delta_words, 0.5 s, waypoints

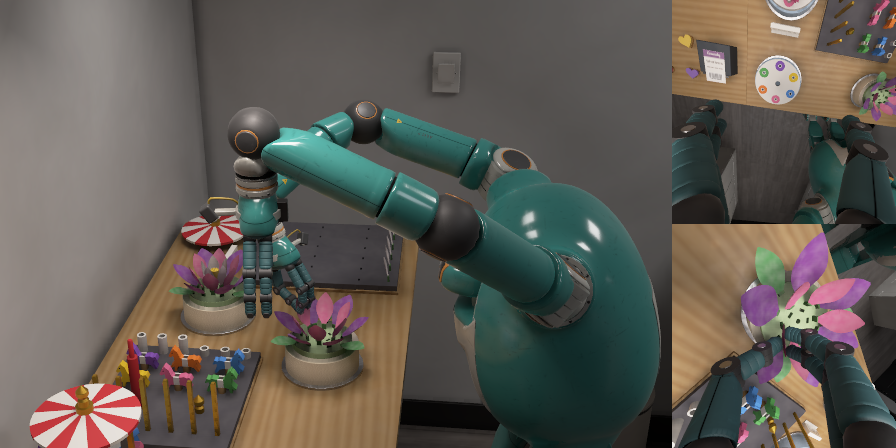R -91 1016 1667, 34 91 -21, 70 -40 -60, 0, tips 0 -9 145, 12 8 146, -12 8 147. L -120 708 1228, 0 100 -1, 2 1 100, 126, tips 0 75 145, 12 -74 147, -12 -74 147. Base. Camera 1148, -1 45 89, 100 2 0

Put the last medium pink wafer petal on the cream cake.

R right 3 down 4 away 3 tipnear 3 tipleft 2 close 1t500503499i500497499m500496498 L right 0 B500500500
